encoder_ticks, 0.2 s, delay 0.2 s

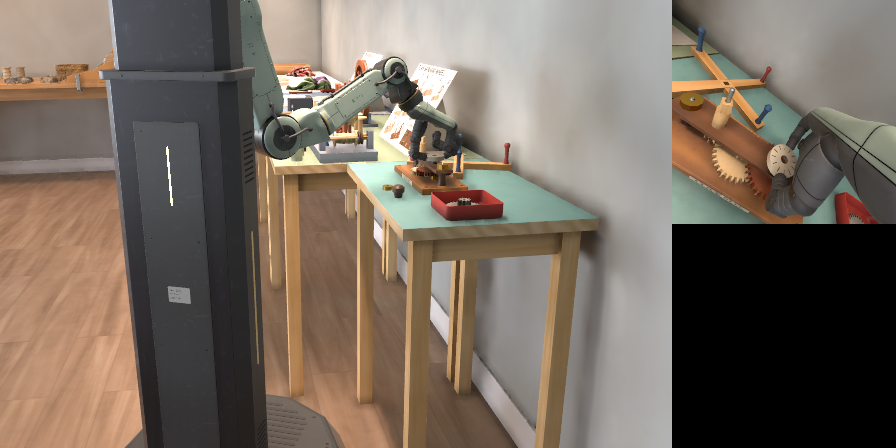R joints 42 11 107 -15 -81 21, 470 -401 867, 1 -3 -100, 41 -91 3, 26, tips 22 25 129, 23 87 130, 8 54 76, -13 52 67. Torso joints 650. Base. Camera -1243 -601 1216, 92 25 -29, 26 -97 -1
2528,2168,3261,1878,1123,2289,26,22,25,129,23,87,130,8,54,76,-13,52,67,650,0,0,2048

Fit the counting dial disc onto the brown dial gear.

2527,2166,3259,1876,1129,2290,11,23,29,128,23,82,129,8,54,76,-13,52,67,650,0,0,2048
